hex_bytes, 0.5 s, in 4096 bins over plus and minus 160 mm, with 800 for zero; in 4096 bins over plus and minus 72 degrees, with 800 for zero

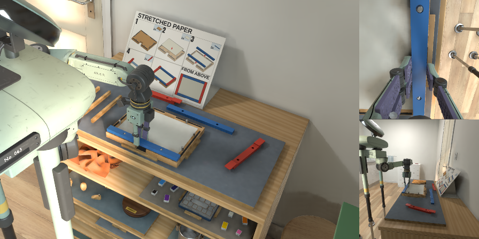R -64 915 1018, 0 100 0, -46 0 -89, 23. Base. Camera 981, 5 63 78, 100 -8 0

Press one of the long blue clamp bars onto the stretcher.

802800892800800800FFF800800800
